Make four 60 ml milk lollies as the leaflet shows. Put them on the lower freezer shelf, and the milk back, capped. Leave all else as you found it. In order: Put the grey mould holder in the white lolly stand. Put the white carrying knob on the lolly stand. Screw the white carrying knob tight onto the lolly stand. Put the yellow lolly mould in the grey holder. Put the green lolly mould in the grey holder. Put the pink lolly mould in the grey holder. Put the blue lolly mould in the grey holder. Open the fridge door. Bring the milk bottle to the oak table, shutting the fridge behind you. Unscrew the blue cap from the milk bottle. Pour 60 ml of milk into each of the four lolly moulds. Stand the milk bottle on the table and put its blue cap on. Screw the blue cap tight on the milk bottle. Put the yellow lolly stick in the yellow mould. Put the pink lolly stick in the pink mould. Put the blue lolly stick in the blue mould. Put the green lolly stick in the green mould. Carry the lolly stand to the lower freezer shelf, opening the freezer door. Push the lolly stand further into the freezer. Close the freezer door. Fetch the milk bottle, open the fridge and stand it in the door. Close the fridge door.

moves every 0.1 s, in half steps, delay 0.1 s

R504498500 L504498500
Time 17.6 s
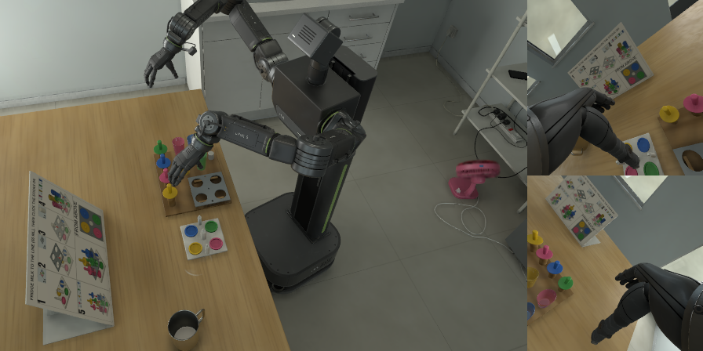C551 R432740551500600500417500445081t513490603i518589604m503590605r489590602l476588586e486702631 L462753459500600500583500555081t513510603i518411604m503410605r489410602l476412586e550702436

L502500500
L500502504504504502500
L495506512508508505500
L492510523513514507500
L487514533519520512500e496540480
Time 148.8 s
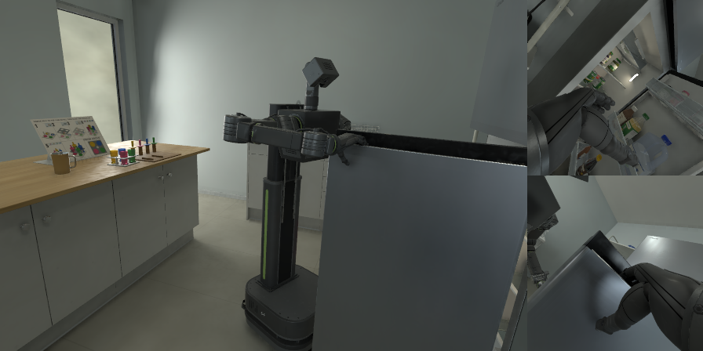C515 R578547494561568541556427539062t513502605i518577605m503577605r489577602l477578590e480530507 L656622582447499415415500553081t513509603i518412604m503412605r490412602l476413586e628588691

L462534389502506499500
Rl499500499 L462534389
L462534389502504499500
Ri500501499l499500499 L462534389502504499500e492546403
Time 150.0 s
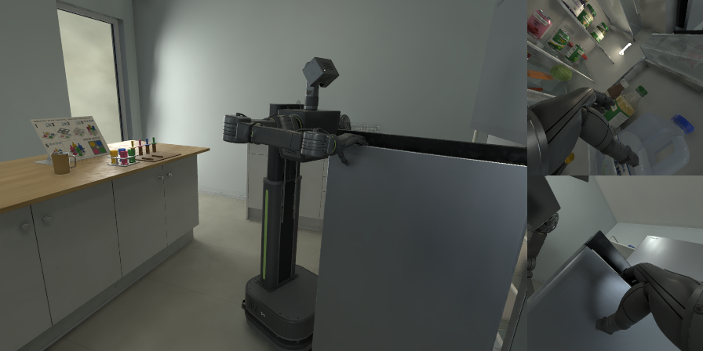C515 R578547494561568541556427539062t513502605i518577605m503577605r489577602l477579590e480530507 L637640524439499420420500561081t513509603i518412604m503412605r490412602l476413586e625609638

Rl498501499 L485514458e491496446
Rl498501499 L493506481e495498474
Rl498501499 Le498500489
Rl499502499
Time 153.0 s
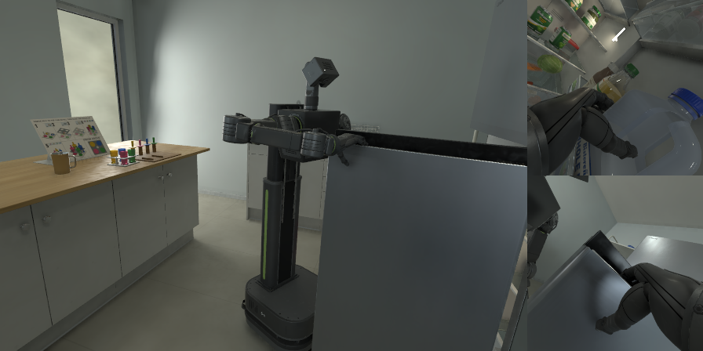C515 R578547494561568541556427538062t513502605i517576605m503577605r489577602l477580590e480530507 L623643502442500419419500558062t515499605i518424605m503424605r489424602l477426592e616606613

Rl499502498 Lt499462495i499524498m500514498
Rl499502498
Lr501508500l500504501
Ri501503500
L498494501
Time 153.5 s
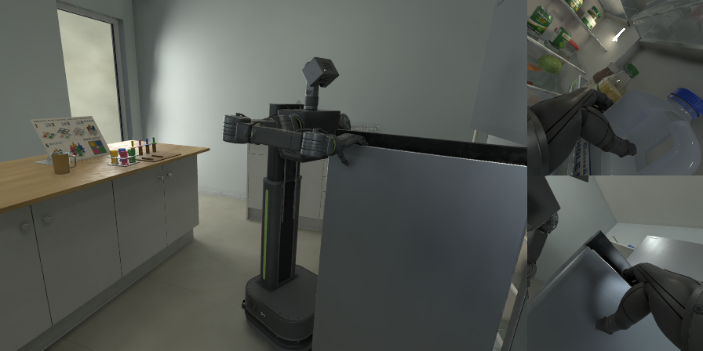C515 R578547494561568541556427538062t513502605i517576605m503577605r489577602l477580590e480530507 L623643502442500419419500558062t515499605i517424605m503425605r489424602l477426592e616606613

L498488501
L498474501e514504517
L499460503
L499440503
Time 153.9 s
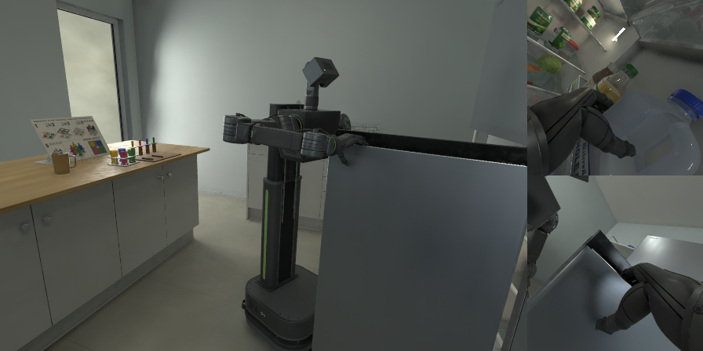C515 R578548494561568541556427538062t513502605i518577606m503577605r489577602l477581590e480530507 L623642502441501419419500559062t513499605i517425605m502425605r489424602l476426592e616607614

Rl498501499 L500426504
Ri499499500l498501499 L499412503t510461496i501520498m501512498
Ri499498500l498501499 L500404504t512461496r500508500
Rl498500499 L509410513
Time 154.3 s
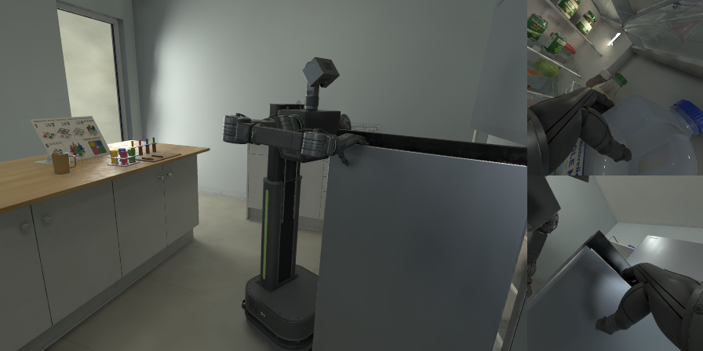C515 R578548494561568541556427539063t513502605i518578605m503577605r489577602l476581589e480531507 L623629502442501419419500558062t507500604i517427606m502426605r489424602l476424591e620608622

Ri500499500l499500499 L517424527t512461496l499506502
Rl499500499 L530450547
Rl499500499 L544468564t513461495l499505501
Rl499500499 L555484579
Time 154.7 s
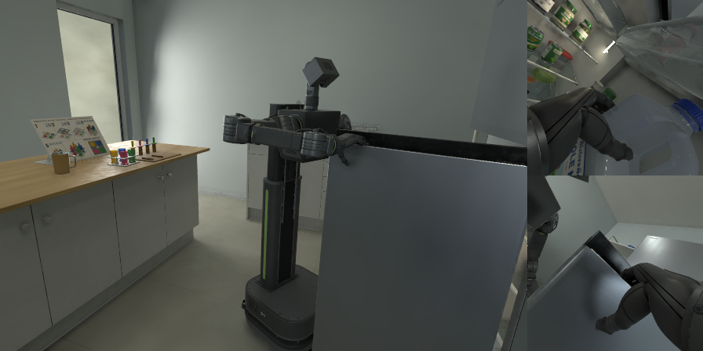C515 R578547494561568541556427539062t513502605i517577605m503577605r489577602l476580590e480531507 L625618506442501419419500558062t509501605i517427606m503426605r489424602l476425592e625608628

Rl499500499 L560492585t513460495l499502501
Rl499500499 L561494587
Rl499501499 L561496587
Rl499501499 L559496591
